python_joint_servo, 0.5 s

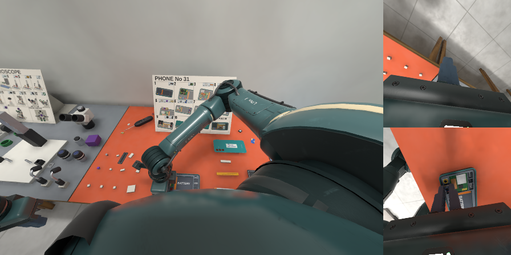R joints 74 27 -109 120 -116 75 46, 295 -63 31, 0 1 -100, 80 -61 -1, 9. L joints 55 65 -70 113 73 -84 32, 397 298 83, 0 -1 -100, 24 97 -1, 0. Torso joints 390. Base. Head -34 47. Camera 95 -45 558, 56 -39 -73, -56 -83 0
right.servo_j([1.295, 0.468, -1.898, 2.097, -2.021, 1.315, 0.808])
right.gripper.move(0.009)
left.servo_j([0.965, 1.130, -1.223, 1.964, 1.272, -1.469, 0.559])
left.gripper.move(0.000)
torso.move(0.390)
base.move(0.000, 0.000, 0.000)
head.move(-0.599, 0.820)

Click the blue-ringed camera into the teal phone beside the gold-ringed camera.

right.servo_j([1.287, 0.465, -1.905, 2.095, -2.045, 1.312, 0.817])
head.move(-0.597, 0.820)
